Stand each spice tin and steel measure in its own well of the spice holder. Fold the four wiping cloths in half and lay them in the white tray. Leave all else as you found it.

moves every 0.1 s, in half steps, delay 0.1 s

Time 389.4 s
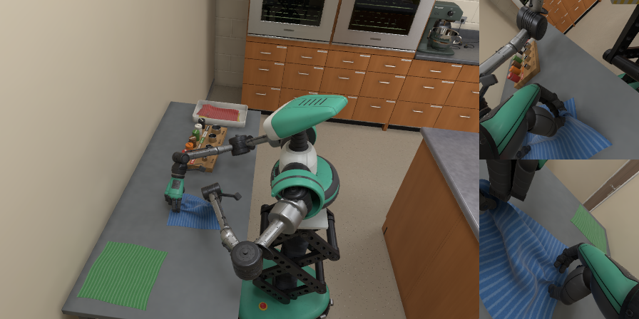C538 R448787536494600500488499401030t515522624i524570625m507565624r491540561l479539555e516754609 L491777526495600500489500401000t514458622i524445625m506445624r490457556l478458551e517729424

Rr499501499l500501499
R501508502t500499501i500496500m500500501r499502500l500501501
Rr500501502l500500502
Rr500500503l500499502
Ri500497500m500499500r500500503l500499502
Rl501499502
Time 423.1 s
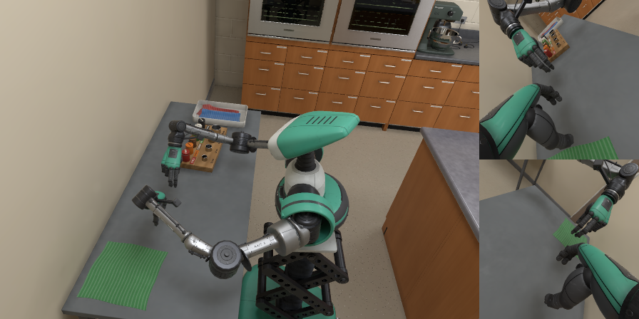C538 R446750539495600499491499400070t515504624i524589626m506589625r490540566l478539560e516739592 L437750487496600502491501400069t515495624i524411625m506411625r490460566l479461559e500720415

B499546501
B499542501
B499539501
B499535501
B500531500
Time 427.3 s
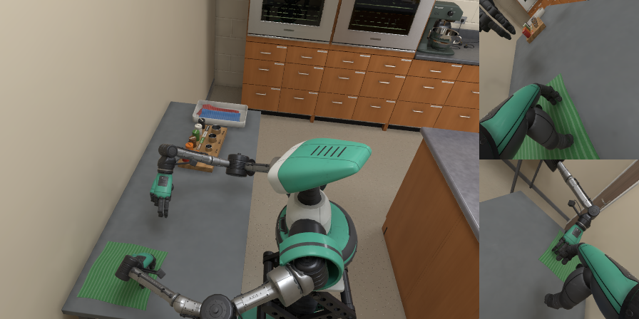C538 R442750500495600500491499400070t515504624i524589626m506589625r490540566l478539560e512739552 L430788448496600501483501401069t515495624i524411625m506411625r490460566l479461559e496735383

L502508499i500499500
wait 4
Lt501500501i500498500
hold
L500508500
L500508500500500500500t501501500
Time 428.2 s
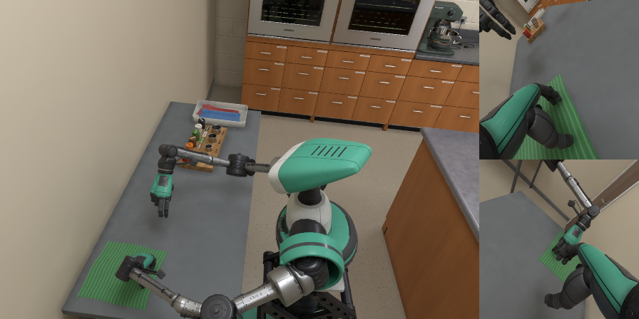C538 R442750500495600500491499400070t515504624i524589626m506589625r490540566l478539560e512739552 L430788448496600502483501401069t515495625i523411625m506411625r490460566l479461559e496735383

L504508499i501498500
L510508500498500501500
L514508499497500500500
L520508500i502497500
L522508499
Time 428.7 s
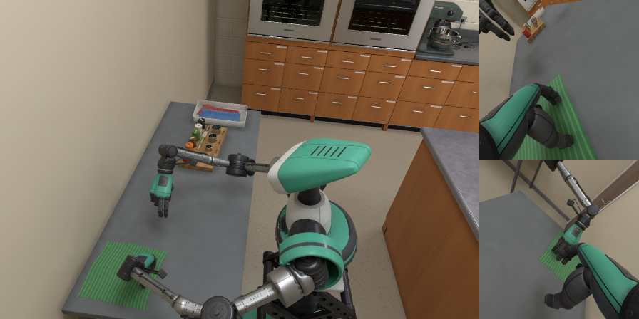C538 R442750500495600500491499400070t515504624i524589626m506589625r490540566l478539560e512739552 L431788448495600501484501401070t515496625i522412625m506411625r490460566l479461559e497735381

L522508499
L522508499i503498500
L520508497
L520508497
L522508499t502500500i503499500
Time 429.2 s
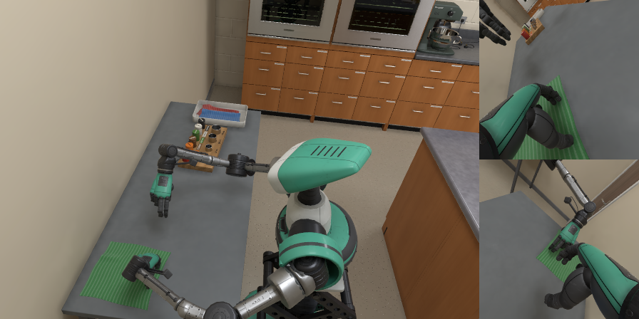C538 R442750500495600499491499400070t515504624i524589626m506589625r490540566l478539560e512739552 L435788448495600501484501401071t514496625i523410625m506411625r490460566l479461559e499736377

L522510499
L522508499i504499500
L519508498
hold
Li503500500
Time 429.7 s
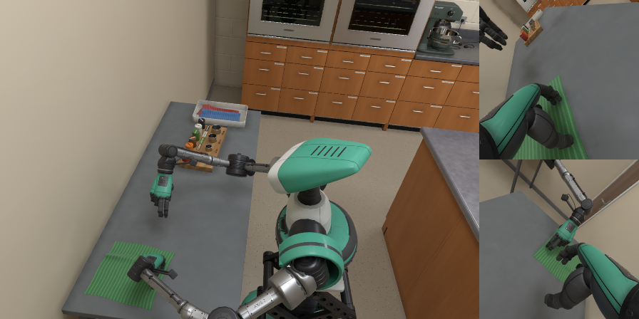C538 R442750500495600499491499400070t515504624i524589626m506589625r490540566l478539560e512739552 L439788448495600501484501401071t514496624i524410625m506411625r490460566l479461559e501736374

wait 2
Lt503500500i502500501
L506510498499502498500
hold
L509510498i502501500
L513510498
L514510499
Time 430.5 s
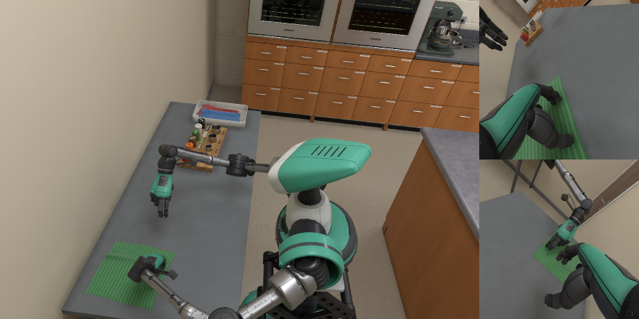C538 R442750500495600499491499400070t515504624i524589626m506589625r490540566l478539560e512739552 L440788448496600502484501401070t515496624i524410626m506411625r490460566l479461559e501736374

L514510499t502500500
L514510499
L513510498
L513510498
L514510499t502499500
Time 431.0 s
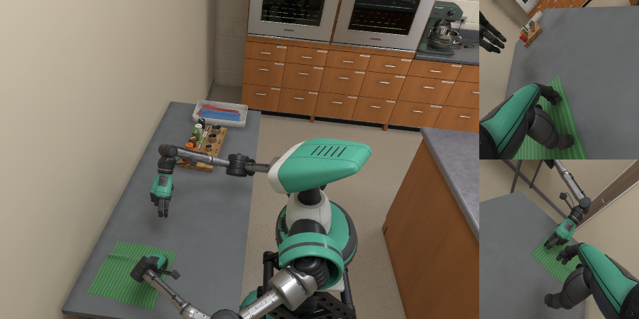C538 R442750500495600499491499400070t515504624i524589626m506589625r490540566l478539560e512739552 L442788448495600502484501401071t515496624i524411625m506411625r490460566l479461559e502737372

L514510499
L514510499
L514510499
L514510499
L513510498t501499500
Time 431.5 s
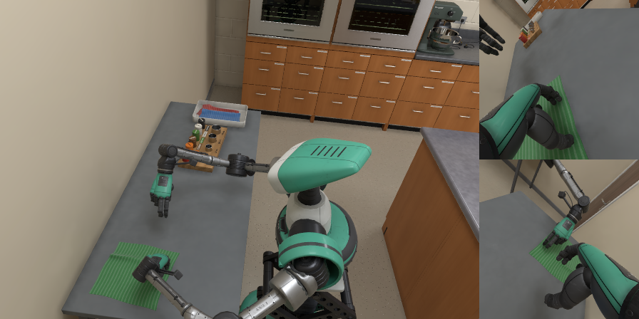C538 R442750500495600499491499400070t515504624i524589626m506589625r490540566l478539560e512739552 L444788448496600502484501401070t515496624i524411626m506411625r490460566l479461559e503737371

L513510498i502499500
L514510499
hold
L509510498i503499500
Lt502499501
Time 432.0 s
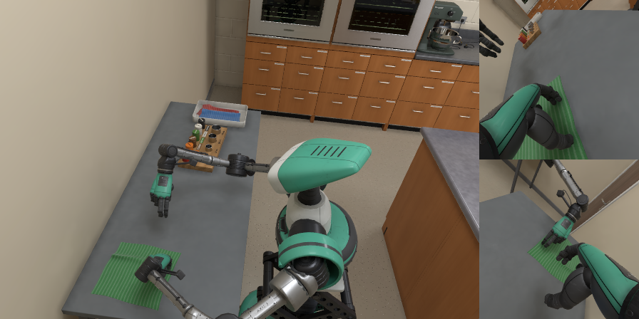C538 R442750500495600500491499400070t515504624i524589626m506589625r490540566l478539560e512739552 L445788448496600502484501401070t515496624i523411625m506411625r490460566l479461559e504737370

hold
hold
L509510498
L512510499t503500500
L514510499
L517510500499500498500
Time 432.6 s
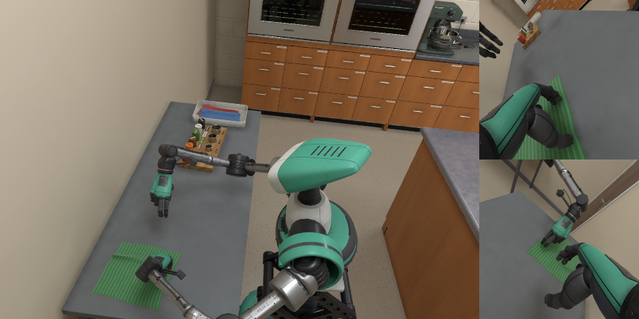C538 R442750500495600499491499400070t515504624i524589626m506589625r490540566l478539560e512739552 L446788448495600502484501401070t514495625i524411625m506411625r490460566l479461559e504737369

L517510500
L514510499t504499500
L514508499
L516510501
L516510501i502499500
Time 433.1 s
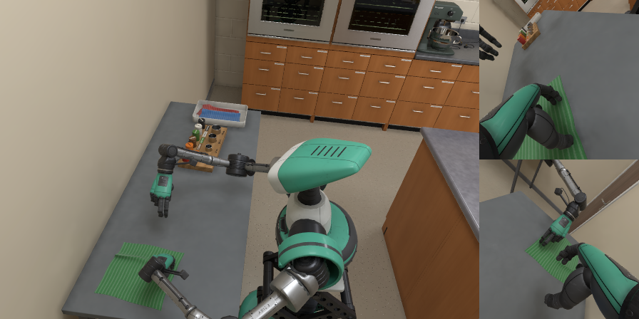C538 R442750500495600499491499400070t515504624i524589626m506589625r490540566l478539560e512739552 L448788448496600502485501401070t515496624i524411625m506411625r490460566l479461559e505737368

L517510500
L517508500499500498500
L516510501
L516510501
L517510500t504498500
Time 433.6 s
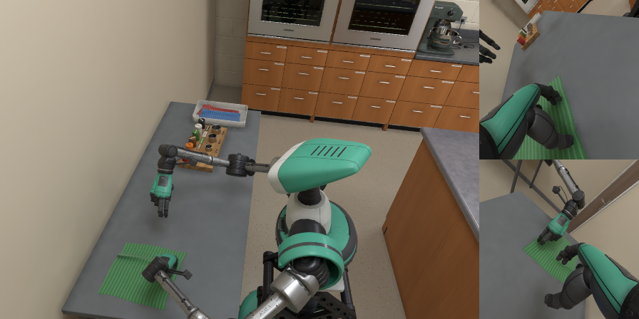C538 R442750500495600499491499400070t515504624i524589626m506589625r490540566l478539560e512739552 L451788448495600502485501401071t515496624i524411625m506411625r490460566l479461559e507737366

L517510500
L516510501i501499500
L516510501499500498500
L517510500
L517508500t504498501
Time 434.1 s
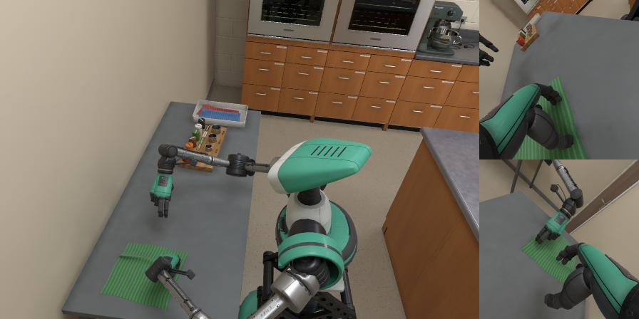C538 R442750500495600500491499400070t515504624i524589626m506589625r490540566l478539560e512739552 L453788448495600502485502401070t515496624i523411625m506411625r490460566l479461559e508737365

L516510501
L514510499i502499501
L516510498499500498500
L517510500t506498500
L518510501t503499500i502498500m500501500
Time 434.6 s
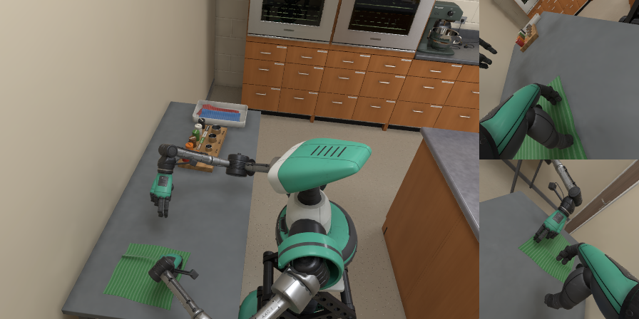C538 R442750500495600499491499400070t515504624i524589626m506589625r490540566l478539560e512739552 L456788448495600502486501401070t514496625i523411626m506411625r490460566l479461559e509737363

L517510500t501495500i501501500m500503500l500500499
L517510500499500498500t500490500i500504500m500505500r500500497l501500497
L516508501t501491500
L516508501t502493500r500500497l501500497
L516510501t502496500m500502500r500500497l500500498
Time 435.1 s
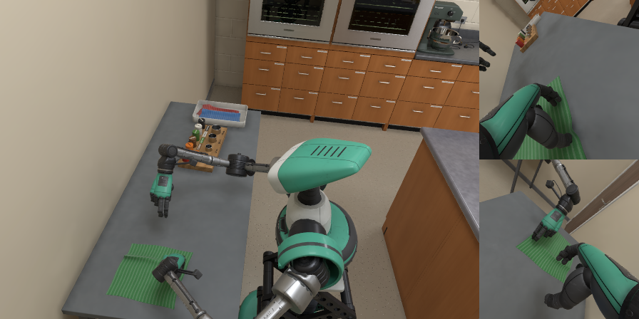C538 R442750500495600500491499400070t515504624i524589626m506589625r490540566l478539560e512739552 L458788448495600502487502401064t513492624i522412626m506415625r491460563l479461557e510737362

L516510501i502503500l500499498
L516510501t502498500r499499499l500499499
L516508498497500500500t502499500r499499501l500500501
L516508498
L514510499m500501500r500500502l500500502
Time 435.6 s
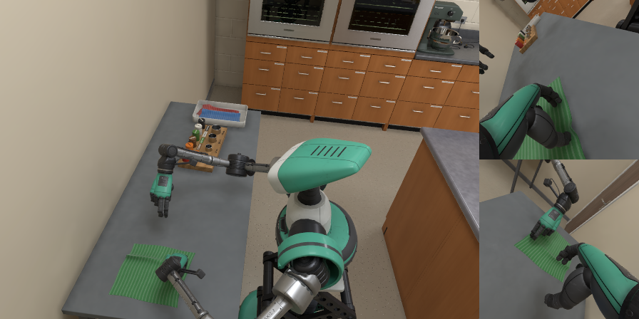C538 R442750500495600499491499400070t515504624i524589626m506589625r490540566l478539560e512739552 L461788449495600502487502401059t513490624i522414625m506417625r490459561l479460555e511737360

L513510500r500500502
Li502501500l500500502
Lr500500501
L509510498r500500501
hold
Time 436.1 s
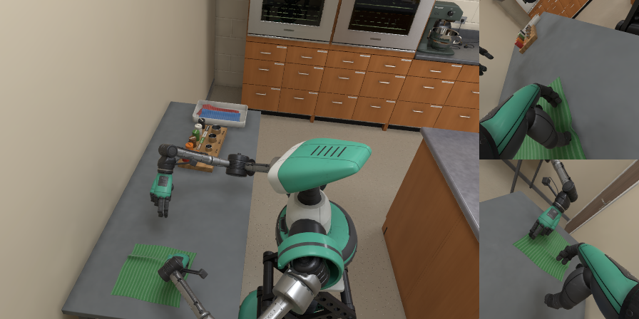C538 R442750500495600499491499400070t515504624i524589626m506589625r490540566l478539560e512739552 L462788449495600502487502401059t513490624i521415625m506418625r490459564l478460558e512737360

L509508498r500500501
L512508496498500497500
L514510495
L514510495
L516508495
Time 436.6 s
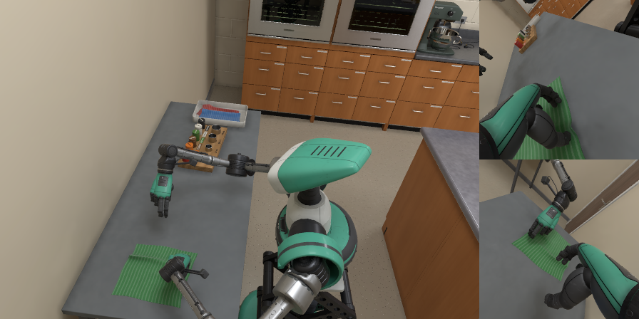C538 R442750500495600499491499400070t515504624i524589626m506589625r490540566l478539560e512739552 L463788448495600502488502401058t512490624i521415625m506418625r490459565l478460558e512737359

L516508495l501501501
L515510494
L515510494
L515510494499500498500i502502500
L515510494
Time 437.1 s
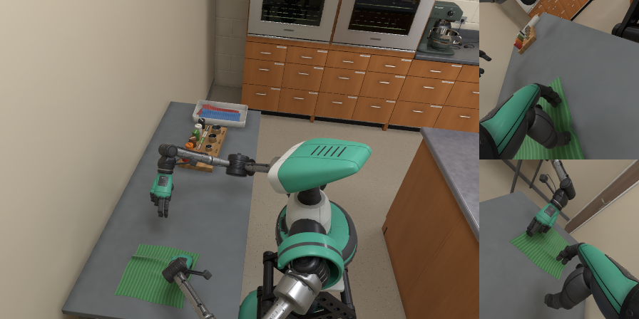C538 R442750500495600499491499400070t515504624i524589626m506589625r490540566l478539560e512739552 L466788447495600502488502401058t512489624i522414625m506418625r490459565l479461559e514736358

L515508494
L515510494
L515510494m500501500
L515508494
L515508494
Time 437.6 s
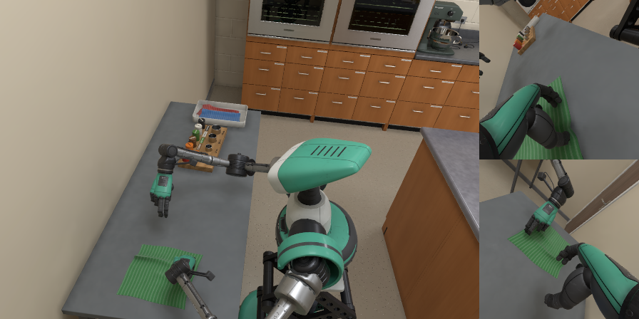C538 R442750500495600499491499400070t515504624i524589626m506589625r490540566l478539560e512739552 L468788447495600502488502401058t511489624i522415625m506418625r490459565l479461559e516736356

L514510495
L514510495499500498500
L515508494
L515508494
L515510494
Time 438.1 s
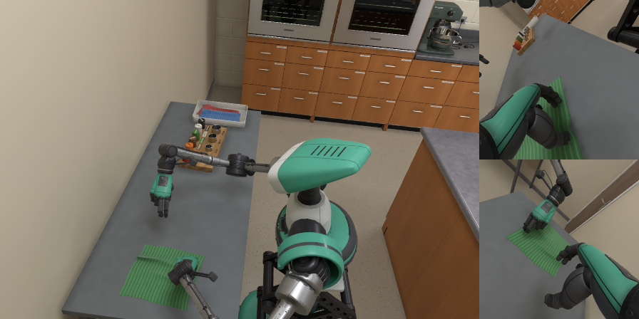C538 R442750500495600499491499400070t515504624i524589626m506589625r490540566l478539560e512739552 L471788446495600502488502401057t511489624i522415625m506418625r490459565l479461559e517736355

L515510494499500498500
L516508495
L516510495
L515510494499500498500
L515510494
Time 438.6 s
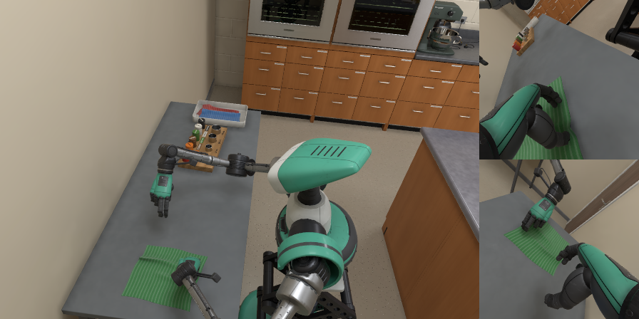C538 R442750500495600499491499400070t515504624i524589626m506589625r490540566l478539560e512739552 L473788445495600502489502401057t510489624i522415625m506418625r490459565l479461559e519735353

L515508494
L515508494
L515510494499498498500
L516508495
L516508495
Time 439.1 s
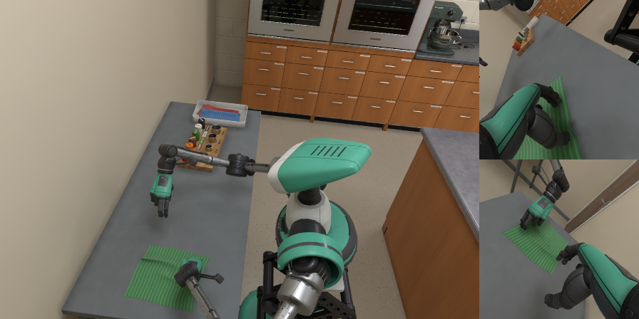C538 R442750500495600499491499400070t515504624i524589626m506589625r490540566l478539560e512739552 L475788444495600502490502401057t510489624i522415625m506418625r490459565l479461559e521734352

L515510494
L515508494
L515508494
L515508494
L515510494
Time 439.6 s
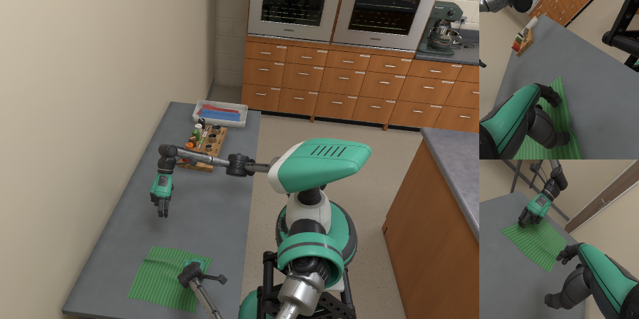C538 R442750500495600499491499400070t515504624i524589626m506589625r490540566l478539560e512739552 L478788443495600502490502401057t511489624i522415625m506418625r490459565l479461559e522734350

L515510494
L514508495
hold
hold
hold
R496506485t500497500i500503500m500503500
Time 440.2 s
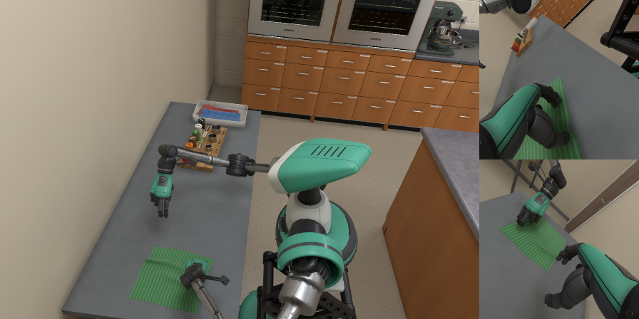C538 R442750500495600499491499400070t515504624i524589626m506589625r490540566l478539560e512739552 L479788443495600502490502401057t511489624i522415625m506418625r490459565l479461559e524733349

R494512469500502500500
R491520452
R487524442501504502500
R485526436
R488526437500504500500
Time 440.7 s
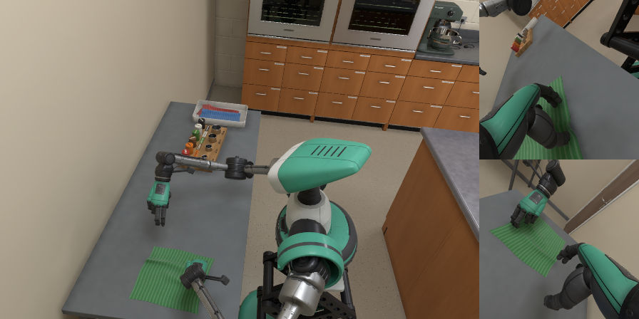C538 R440754491495600500490499401076t515501624i524592626m506592625r490540566l478539560e510740547 L479788443495600502490502401057t511489624i522415625m506418625r490459565l479461559e524733349

R488526437500504500500
R486526438
R486526438500504503500
R488526437
R486528438500504500500
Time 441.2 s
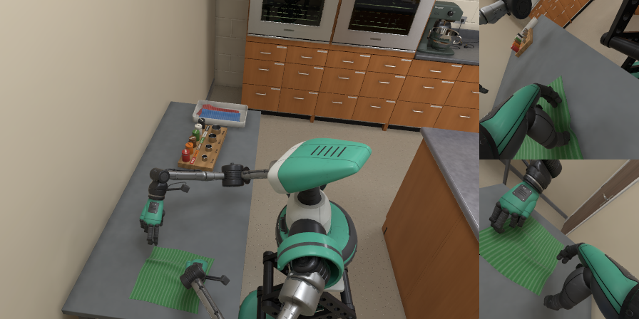C538 R436761474495600500486499401076t515501624i524592626m506592625r490540566l478539560e507741537 L479788443495600502490502401057t511489624i522415625m506418625r490459565l479461559e524733349

R486530438500504500500
R486538445
R488546451
R488554461
R490558470
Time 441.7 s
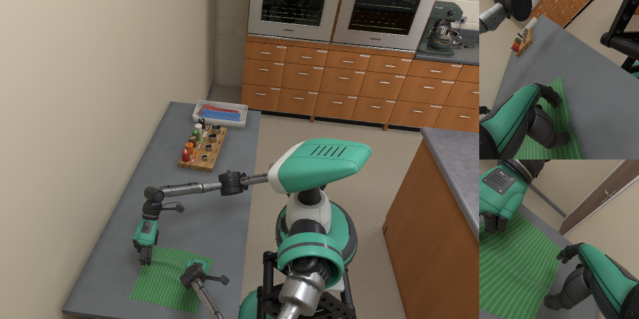C538 R432771459495600500484500401076t515501624i524592626m506592625r490540566l478539560e505741525 L479788443495600502490502401057t511489624i522415625m506418625r490459565l479461559e524733349

R494556482
R498548491
R500538497
R500526500
R500514500
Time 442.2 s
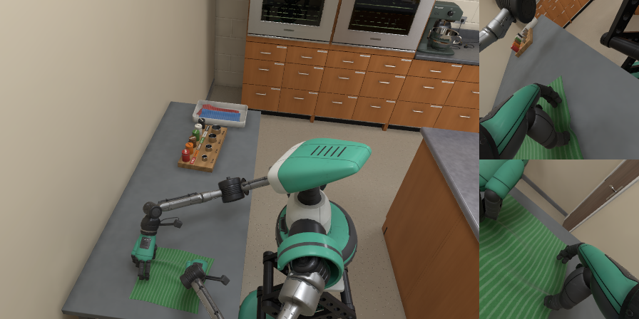C538 R431784454495600500484499401076t515501624i524592626m506592625r490540566l478539560e506745519 L479788443495600502490502401057t511489624i522415625m506418625r490459565l479461559e524733349

hold
hold
hold
R500500500
R500504500
R500506500 L503508498
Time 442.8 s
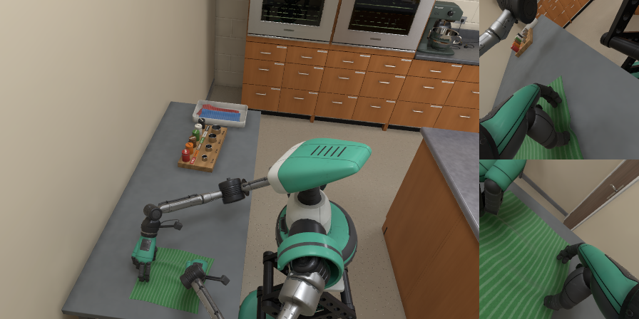C538 R430786454495600500484499401076t515501624i524592626m506592625r490540566l478539560e506745519 L479788443495600502490502401057t511489624i522415625m506418625r490459565l479461559e524733349

R500506500
R500506500
Rm500501500
R500506500
R500508500
hold
Ri500501499
R500506500
Rt500501501
Rm500502501
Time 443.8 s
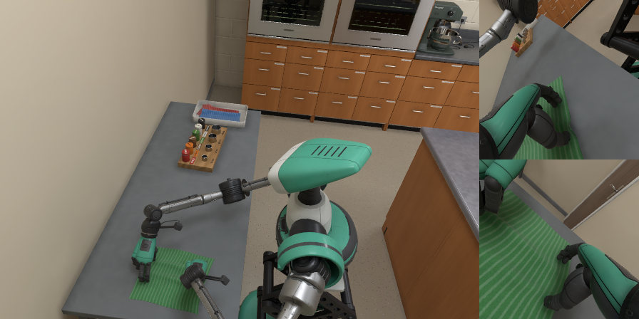C538 R430787454495600500484499401076t515501624i524592625m506592625r490540566l478539560e506745519 L479788443495600502490502401057t511489624i522415625m506418625r490459565l479461559e523733349

Ri500500501
R500506500500502500500
hold
Rt501500500m500501500
Rt501505500i500497500m500497500r500500499l501501499
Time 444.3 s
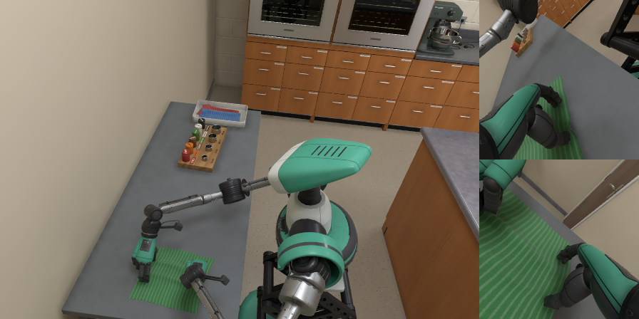C538 R431787454494600500483499401076t514501625i524593626m506591625r490540566l478539560e506746519 L479788443495600502490502401057t511489624i522415625m506418625r490459565l479461559e523733349

Rt501511500i500494500m500494499r500500497l501500497 L503506498t504496501i501504501m500502500
Rt501513500i500493500m500493499l501500497 L500508500t504491500i501506500m500504499r500500498l500499498
Rt501514500i500493500m500493499r500500497l501500497 Lt504488499i501507500m500506499r500500497l501500497
R500508500t501513500i500493500m500495500r500500497l501500497 Li500507499l501500497
Rt501513500i500492500m500495500r500500497 L502506499t503489499i500508500m500504500r500500497l501500498
R500506500m500495500r500500497l500500498 L500506497t502492500i500509500m500504500r500500497l500500498
